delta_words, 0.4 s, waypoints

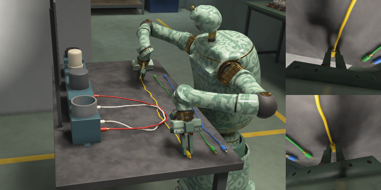R 9 739 1854, -10 91 39, -97 0 -24, 15. L 191 739 1117, 10 91 -40, 97 0 24, 14. Base. Camera 754, 1 41 91, 100 -3 0

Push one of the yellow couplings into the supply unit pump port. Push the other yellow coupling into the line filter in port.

R up 70 tipaway 0 close 14 L up 70 tipaway 0 close 14 B500500500
